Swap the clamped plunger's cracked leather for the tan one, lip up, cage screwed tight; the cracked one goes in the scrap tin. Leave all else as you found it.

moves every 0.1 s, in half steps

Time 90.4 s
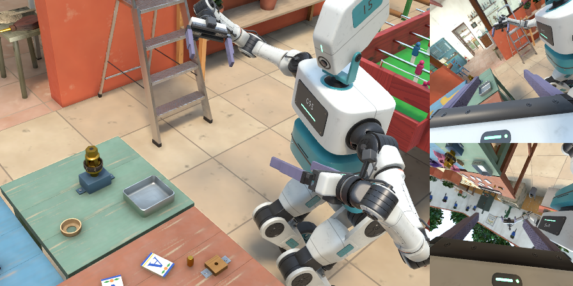C538 R513699608512526404594527519128e555730702 L563701484450532580584538538128e642737448

hold
R500496500 L500496500
R500484500e500484500 L500484500e500484500
R500468500e500466500 L500468500e500468500
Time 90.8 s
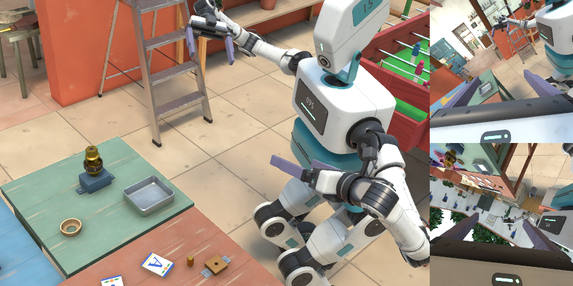C538 R513696608512526404594527519128e554729702 L563699484450532581584538538128e642735448

R500454500e497458498 L500454500e501454498
R500452500e494460495 L500452500e501450498
R500454500e497458498 L500452500e501452498
R500458500e502458501 L500458500e500460500
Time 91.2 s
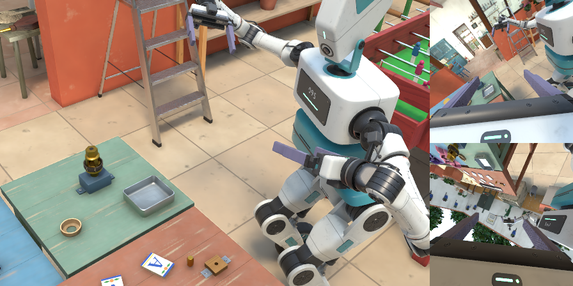C538 R513686608512526404594527519128e554719701 L563688484450532580584538538128e643725447

R500460500e500460500 L500460500e500462500
R500460500e500462500 L500462500e500462500
R500462500e500462500 L500464500e500462500
R500464500e502462501 L500464500e500464500
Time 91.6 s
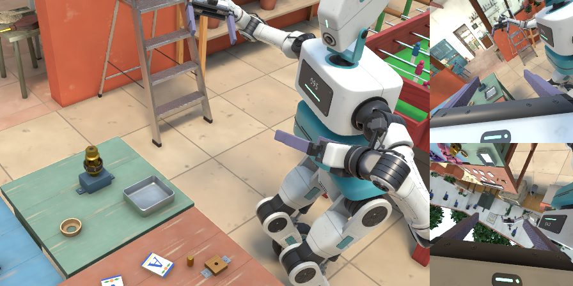C538 R513677608512526404594527519128e554711701 L563680484450532580584538538128e643716447

R500470500e505464504 L500468500e499470502
R500482500e509470505 L500480500e498482503
hold
hold
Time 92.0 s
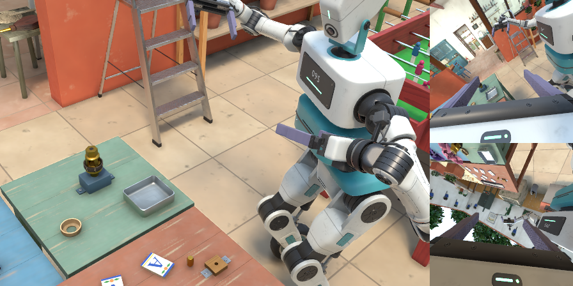C538 R513674608512526404594527519128e555705702 L563676484450532580584538538128e642712448

hold
hold
L500500500
B504500502
B513500508
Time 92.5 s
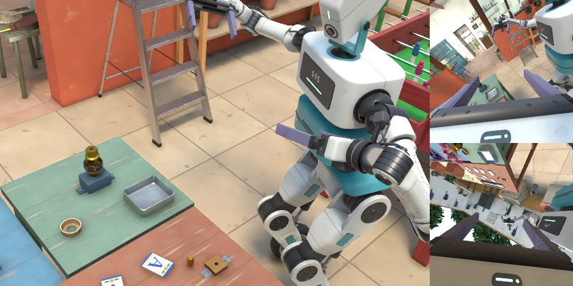C538 R513674608512526404594527519128e554705702 L563676483450532580584538538128e642712448

B527500516
B540501523
B550501529
B557502533
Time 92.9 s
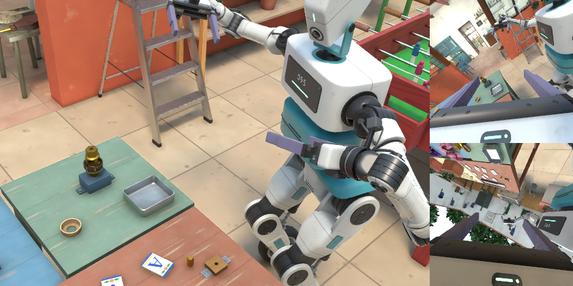C538 R497674596518526405593527525128e532705692 L554676474444532577582538543128e636712444

R499500499 L501500499 B561502536
B563502537
B561502536
B555502533
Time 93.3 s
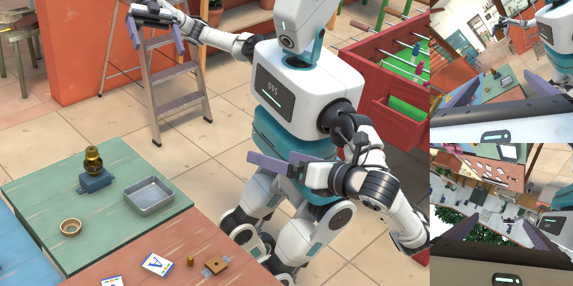C538 R470674572529526408590527535128e495705671 L541677458436532570576538552128e626712437

B547502528
B537501522
L501498502 B526500515
R502498503 L500498503 B512500508
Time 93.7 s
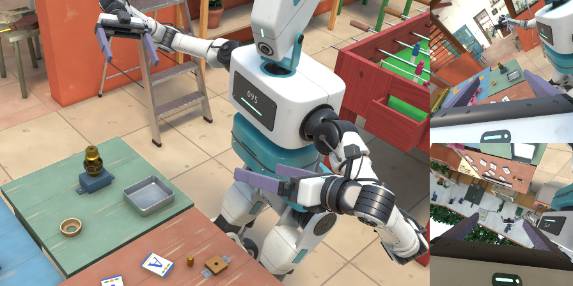C538 R455674555535526410587526542128e473705656 L534677446432532566573538557128e620712431

hold
hold
hold
hold
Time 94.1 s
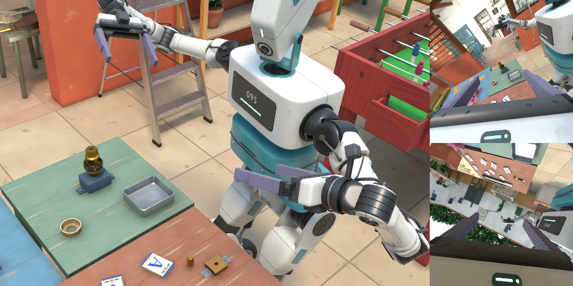C538 R455674555535526410587527542128e472705656 L534676446431532565572538558128e620712431

hold
hold
R496508495510504493460
R490518490519512483460
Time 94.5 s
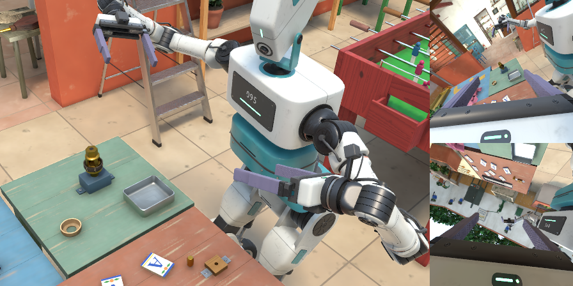C538 R455675555535528410588524541128e472705655 L534676446431532565572538558128e620712431

R481528482533522470460
R475538477542530460500
R471546472549540452460
R467550470554548449470
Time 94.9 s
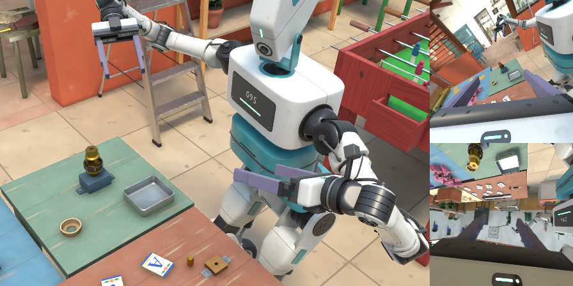C538 R450683550526545415596487523088e468701651 L534676446431532565572538558128e620712431

R467552470553552447500
R465552471551558448500
R468550474549562452500
R469548473546566455500
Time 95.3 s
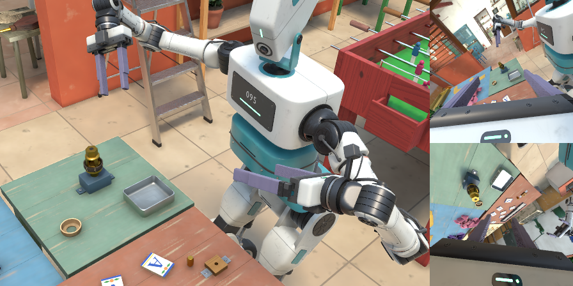C538 R443694543515569429583452471060e461696641 L534676446431532565572538558128e620712431

R469550473544570459500
R469550476542572460500
R470548477540574464500
R470548477540576467500
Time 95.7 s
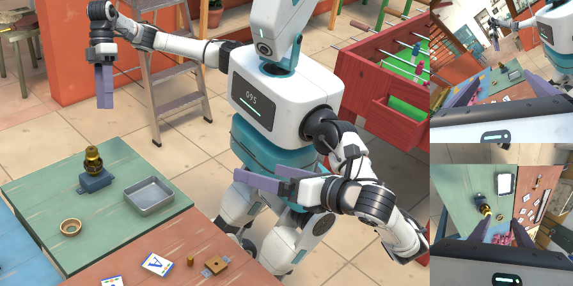C538 R436705538506586449538451422060e455691628 L534676446431532565572538558128e620712431

R472548476538578471500
R473548478537580476500
R474548479537582479500e493464435
R475548481535584483500e496464432
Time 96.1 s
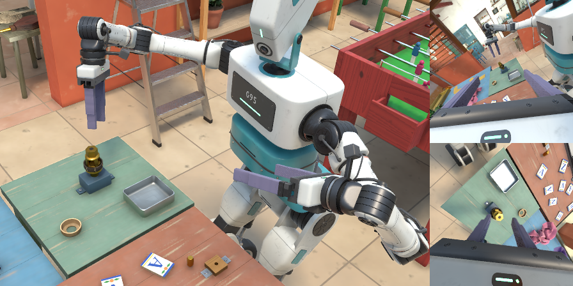C538 R430715533501597474477475406060e452685613 L534676446431532565572538558128e620712431

R478548484532580489500e501464439
R482548486530572493500e503476438
R486540491522556496500e502490446
R492532496516538498500e504492469
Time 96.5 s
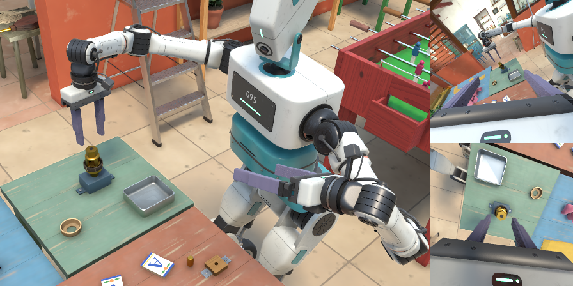C538 R426725530500600496431497428060e453680599 L534676446431532565572538558128e620712431

R497518500507520500500e503490488
R500504500e500492497
R500502500500500500500e500498500
Re500498500
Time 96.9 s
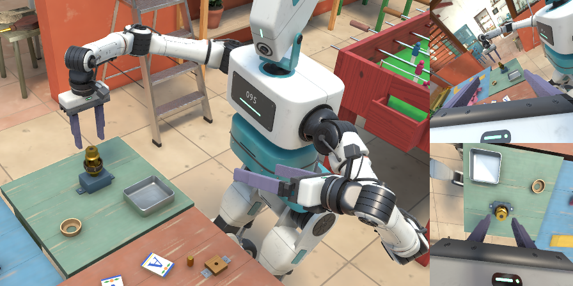C538 R425728530500600500424500435060e453678598 L534676446431532565572538558128e620712431

hold
hold
hold
hold
R503510500
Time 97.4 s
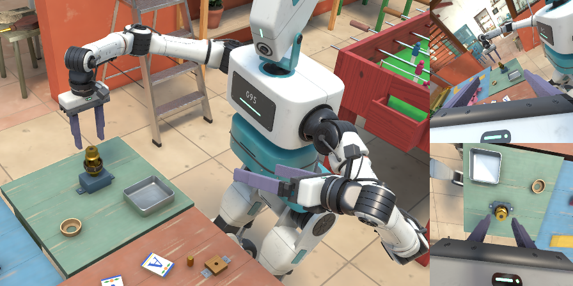C538 R425728530500600500424500435060e453678598 L534676446431532565572538558128e620712431

R503522500500500500495
R500530500
R500532500500500500490
R502530499
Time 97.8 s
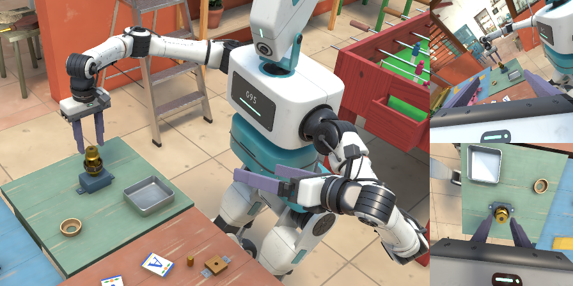C538 R426733530500600500424500435050e452681599 L534676446431532565572538558128e620712431

R502524499
R500514500
hold
hold
R500500500500500500460
